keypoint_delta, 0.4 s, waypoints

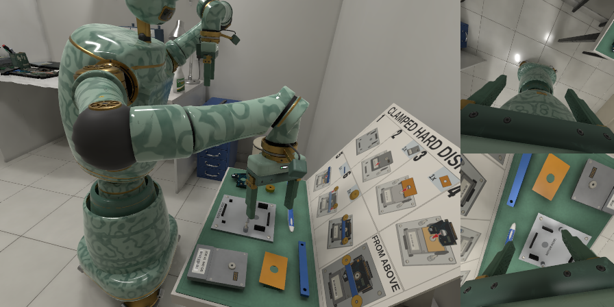R 112 340 405, 2 99 -11, -91 -3 -41, 88. L -62 171 878, 0 100 0, -5 0 -100, 110. Base. Camera 397, 3 47 88, 100 -7 0

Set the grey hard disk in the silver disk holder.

R444500441467501552532500470 L500500500500500500500500500 B500500500
